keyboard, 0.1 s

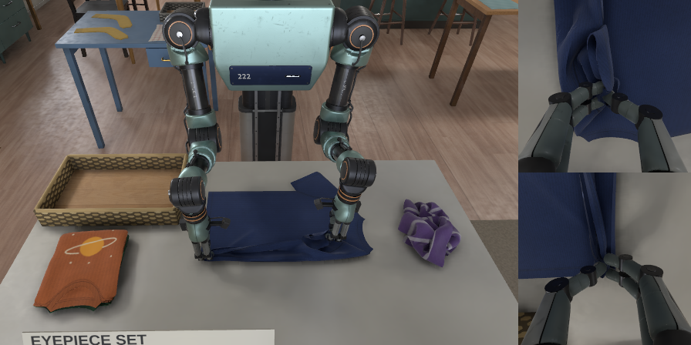R -143 844 630, 10 99 0, 1 0 -100, 0, tips 0 -6 142, 12 7 145, -12 8 145. L 212 834 684, -14 99 -2, -1 2 100, 0, tips 0 5 142, 12 -5 144, -12 -6 144. Base. Camera 872, 0 66 75, 100 0 0

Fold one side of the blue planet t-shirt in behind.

L> a1 f2 w4
